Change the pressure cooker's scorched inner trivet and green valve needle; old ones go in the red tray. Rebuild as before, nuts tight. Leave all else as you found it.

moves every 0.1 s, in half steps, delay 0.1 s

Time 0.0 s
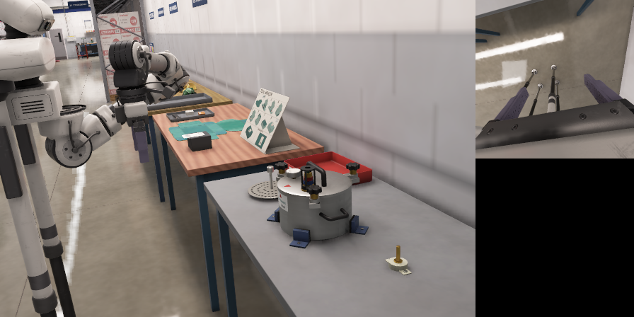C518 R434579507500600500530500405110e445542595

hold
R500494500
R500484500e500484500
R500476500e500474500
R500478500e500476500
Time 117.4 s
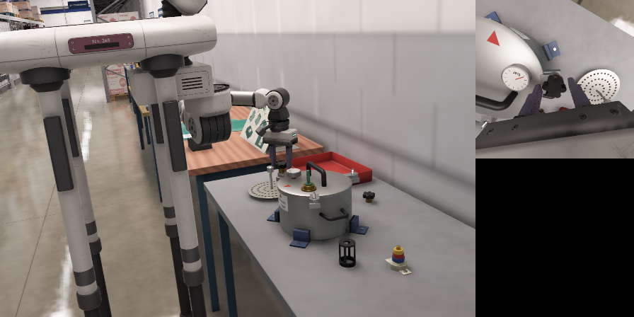C518 R526629614500600501436499577050e442570649

R500502500500616500500
R500502500500616500500
R500500500498618499500
R500498500498618499500e502514499
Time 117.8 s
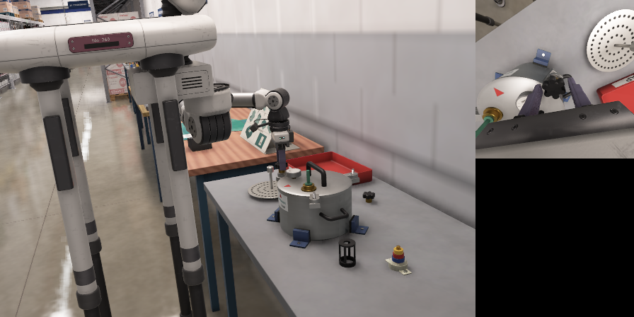C518 R526629614500600500518500598050e442572649

R500500500500616500500
R500500500500616500500
R500500500500618500500
R500500500500618500500e502516501
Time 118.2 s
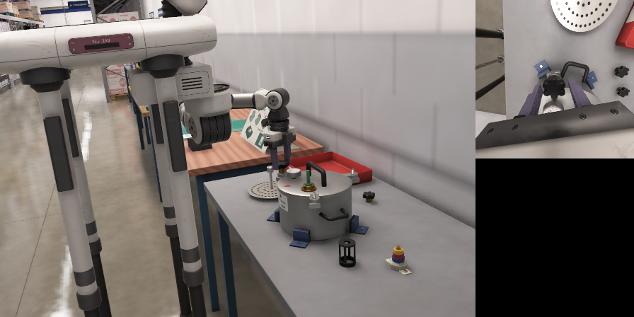C518 R526629614500600500581500559050e442574649

R501500498500618500500
R500500500500618500500
R500500500500616500500
R500500500500616500500
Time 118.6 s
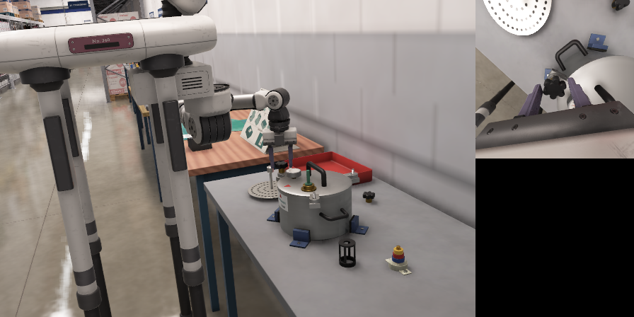C518 R526629614500600500597500475050e443577650

R500500500500618500500e506512500
R500500500500618500500
R500500500500616500500
R500500500500608500460
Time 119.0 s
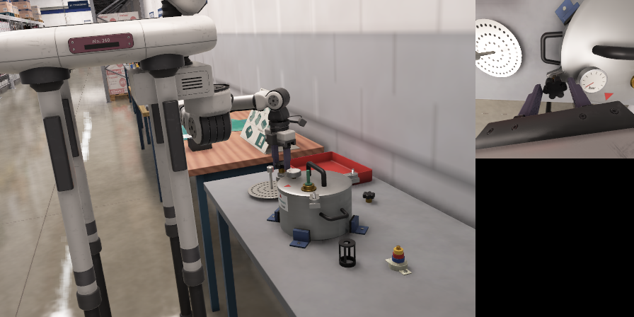C518 R526629614500600500534500406050e443579650

R500500500500570500460
R500500500500526500460
hold
hold
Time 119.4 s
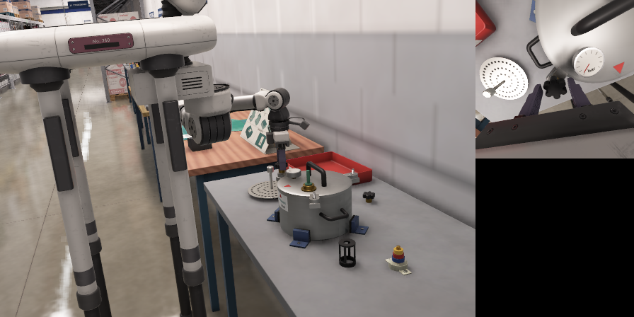C518 R526629614500600500503500400042e443579650

R499500502500500500461
hold
hold
R499500502500450500500
R499500502500402500500e498500499
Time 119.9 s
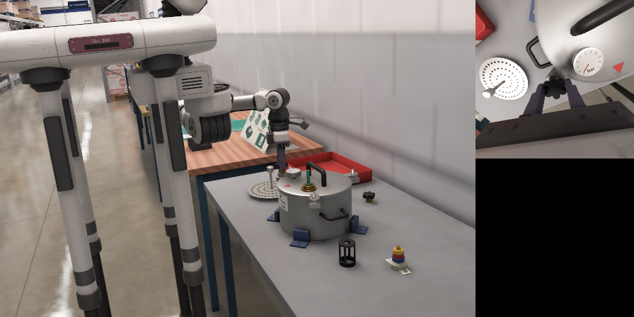C518 R526629613500600500516500401039e443579650

R499500502500384500500
R500500500500382500500
R500500500500380500500
R500500500500382500500e498490499
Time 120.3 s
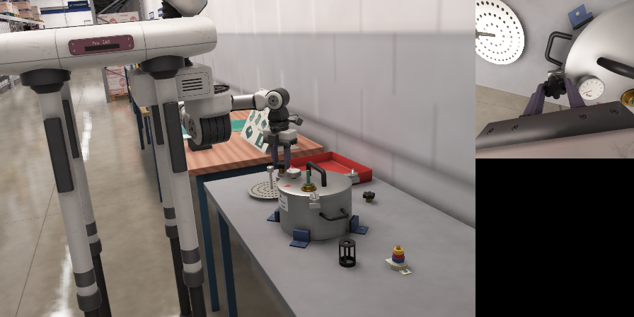C518 R526629613500600500580500440039e443578650

R500500500499382502500
R500500500500382500500e501492502
R500500500499382502500
R500500500499382502500
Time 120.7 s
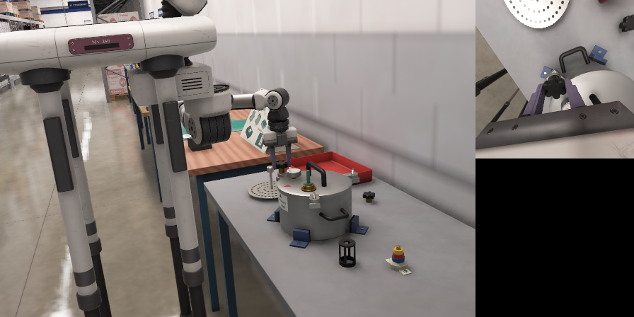C518 R526629613500600500597500523039e442576649

R502500501499382502500e499492502
R502500501499384502500
R502500501500384500500
R502500501500382500500
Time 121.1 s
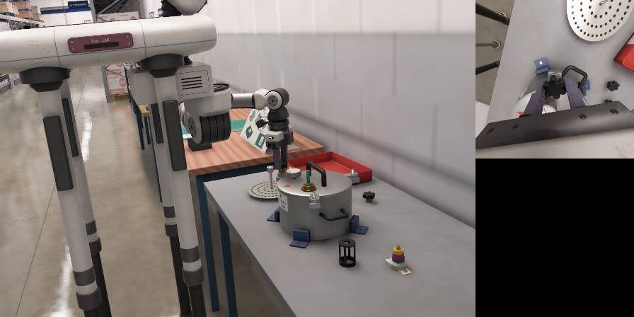C518 R526629613500600500536500593039e442573649

R502500501500382500500e500490500
R502500501500382500500
R501500502500382500500
R501500502500382500500
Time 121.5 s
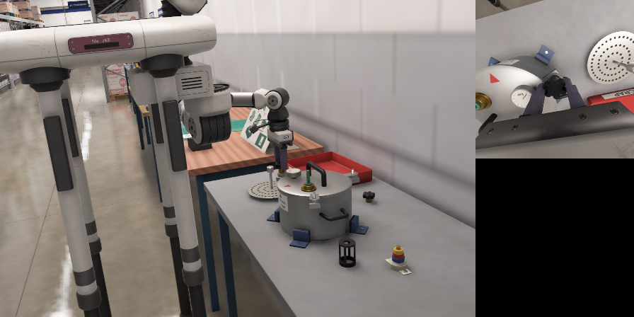C518 R526629613500600500461500592039e442571649

R501500502500382500500e502488499
R501500502500382500500
R501500502500382500500
R501500502500382500500e502488499
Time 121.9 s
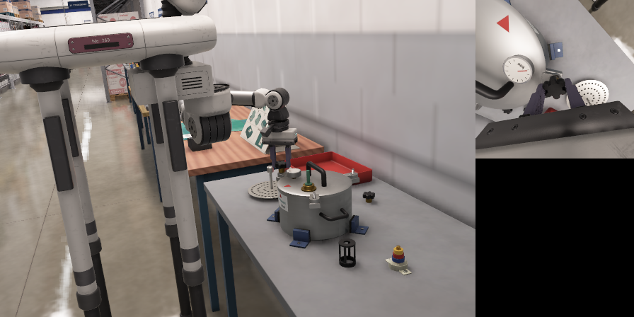C518 R526629613500600500404500529039e442568649

R501500502500384500500
R501500504500392500512
R501500504500430500500
hold
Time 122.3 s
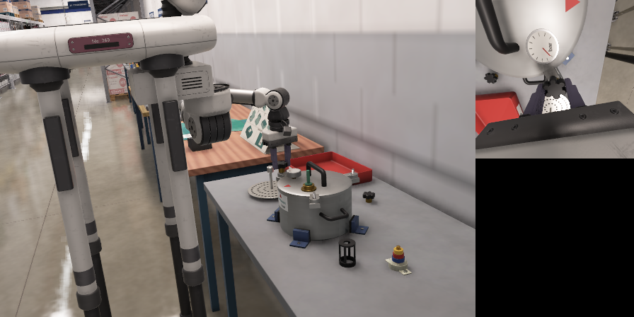C518 R526629613500600500413500451039e442565649

R499500502500496500500
R499500502
hold
R500500500500508500500
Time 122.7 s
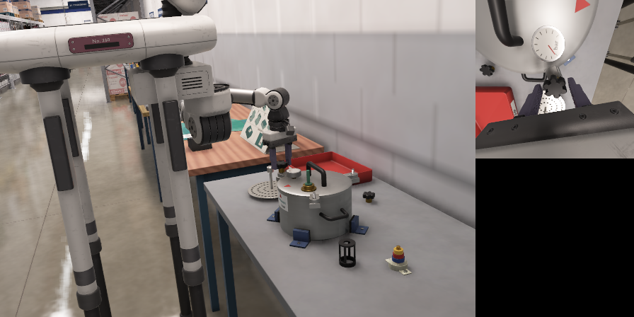C518 R526629614500600500415500447051e442564649

R500500500500548500500
R500500500500592500500e499516502
R500500500500614500500
R501500498500616500500
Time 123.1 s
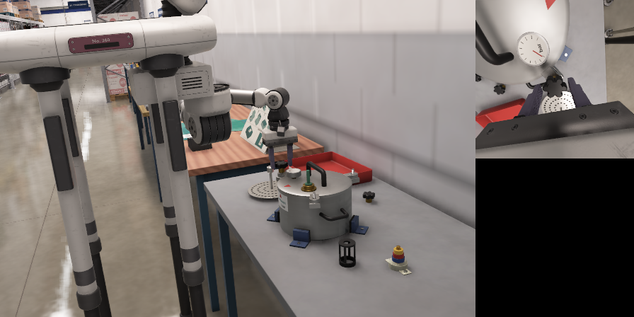C518 R526629614500600500401500490051e442566649

R501500498500616500500
R500500500500618500500e499520502
R499500502500618500500
R500500500500618500500
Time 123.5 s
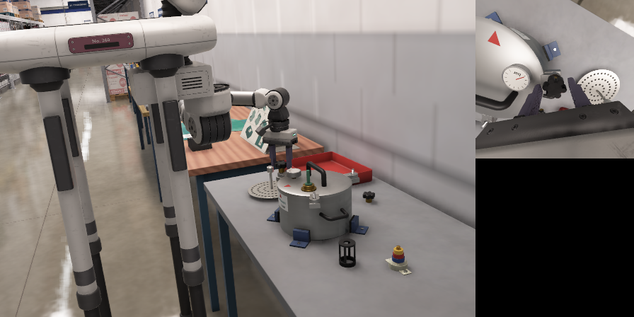C518 R526629613500600500428500570051e442569649

R500500500500618500500
R500500500500618500500e502516501
R500500500500616500500
R500500500498616499500
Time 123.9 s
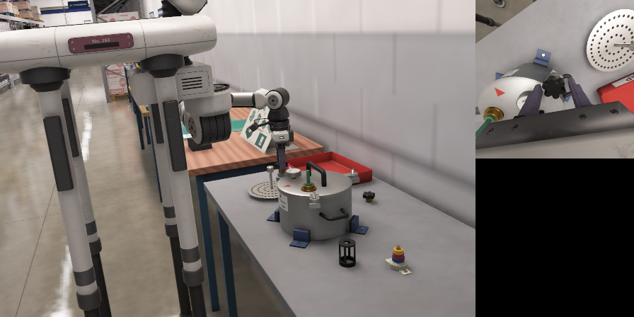C518 R526629614500600500508500600051e442572649

R500500500500618500500
R500500500500618500500
R500500500500616500500e504516501
R500500500500616500500
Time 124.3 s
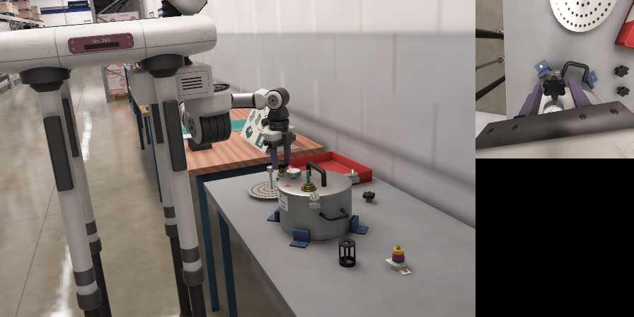C518 R526628614500600500581500558051e442574649

R500500500500618500500
R500500500500618500500
R500500500500616500500
R500500500500616500500e502514501
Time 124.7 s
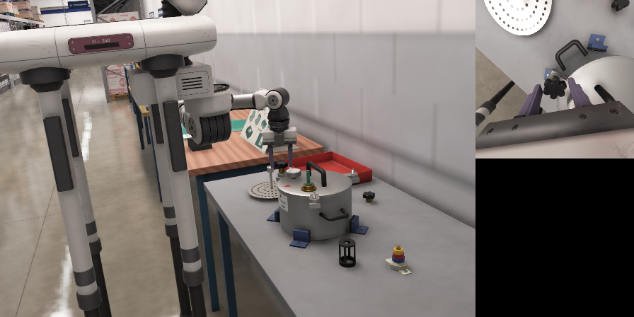C518 R526628614500600500597500476051e443577649

R500500500500618500500
R500500500500618500500
R500500500500618500500
R500500500500610500460
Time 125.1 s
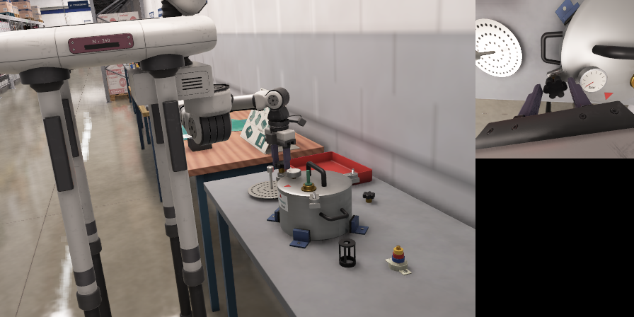C518 R526628614500600500544500410051e443579650

R500500500500568500460
R500500500500524500460
hold
R500500500500500500460
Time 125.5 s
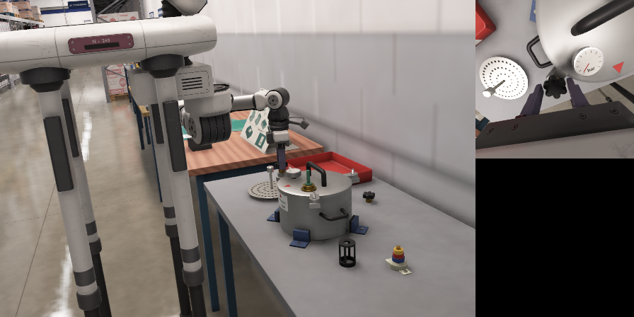C518 R526628613500600500503500400039e443580650

R499500502500500500490
R500500500500500500490
R500500500502500501490
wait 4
R499500502500452500500e502504499
R499500502500404500500
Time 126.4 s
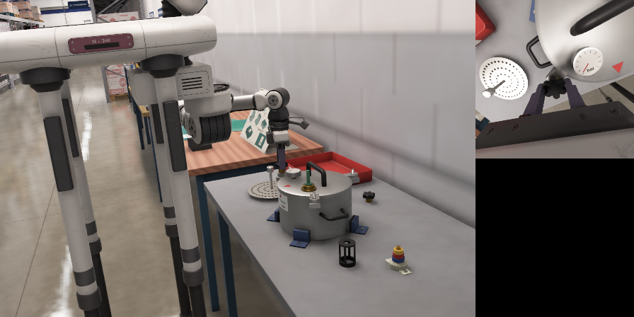C518 R526628613500600500507500400039e443580650

R499500502502384501500
R500500500502382501500
R500500500500382500500
R499500502499384502500e500496500
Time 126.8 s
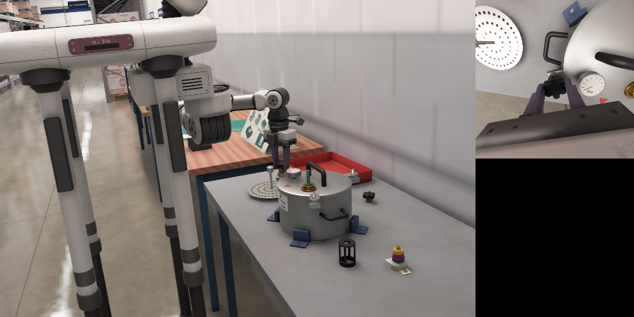C518 R526628613500600500573500431039e443578650

R499500502499384502500
R499500502499384502500
R500500500499382502500
R502500501499382502500e501492502
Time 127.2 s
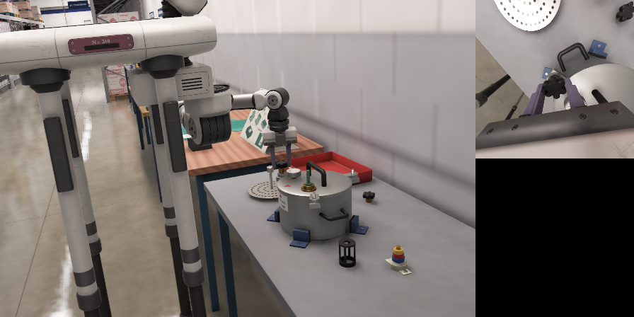C518 R526628613500600500599500510039e442576649

R502500501499384502500
R501500502499384502500
R501500502499382502500
R501500502499382502500
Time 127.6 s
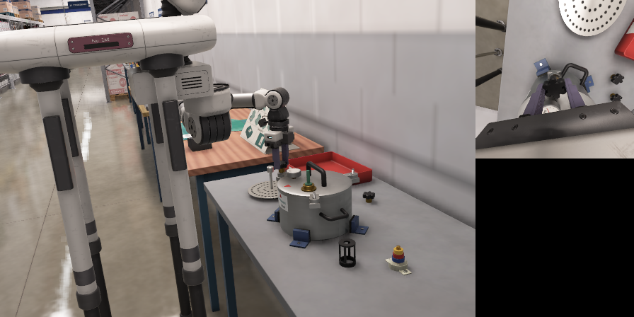C518 R526628613500600500547500588039e442573649

R501500502500384500500e500492500
R501500502500384500500
R501500502500382500500
R501500502500382500500
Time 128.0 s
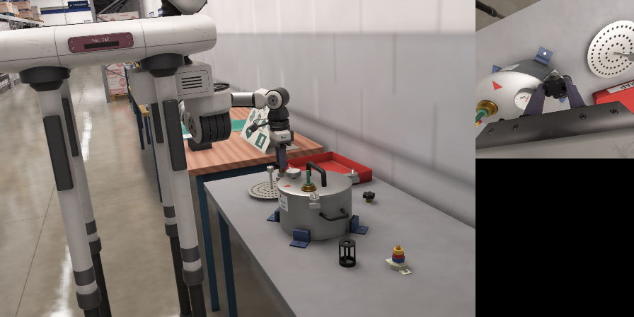C518 R526628613500600500473500596039e442571649

R501500502500382500500
R501500502500384500500
R501500502500384500500
R501500502500382500500e501488498
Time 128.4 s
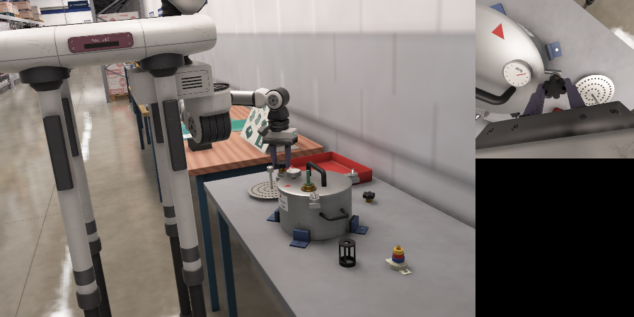C518 R526628613500600500405500532039e442567649

R501500502500382500500
R501500502500390500500
R501498502500432500500
R499494502500476500500
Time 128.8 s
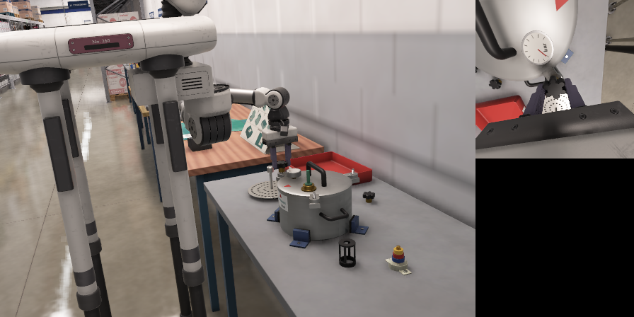C518 R526628613500600500409500459039e442564649

hold
hold
hold
R500484500
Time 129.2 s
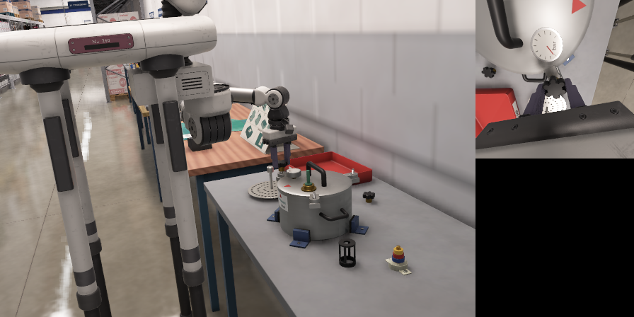C518 R526628613500600500414500450039e442563648

R503468503
R517460507e516484503
R535462515e535486508
R561480526500502500500e560494516
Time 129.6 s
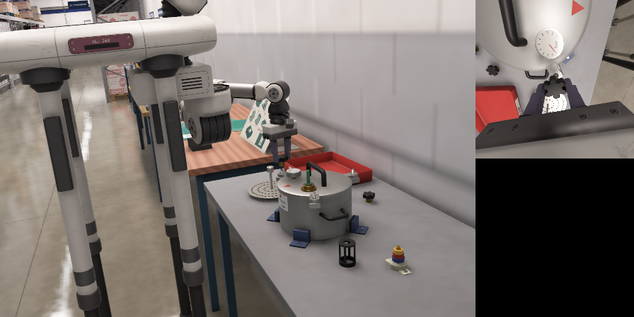C518 R527622614500600500413500450039e443561648

R583502535500504500500
R592520540500506500500
R592530540
R591536539502504499500
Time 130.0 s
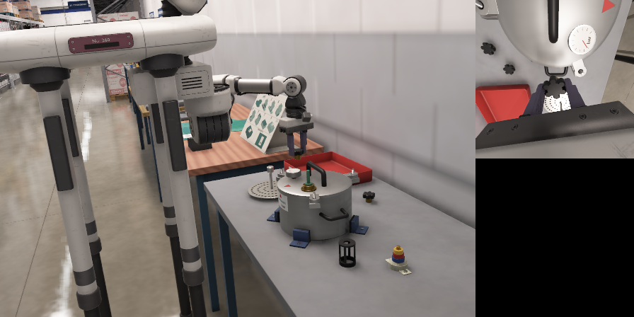C518 R546622622499600500412499453039e463562653

R589540539502504499500
R589542539501504498500
R587544538501504498500e573532501
R585548536501504498500e574536497
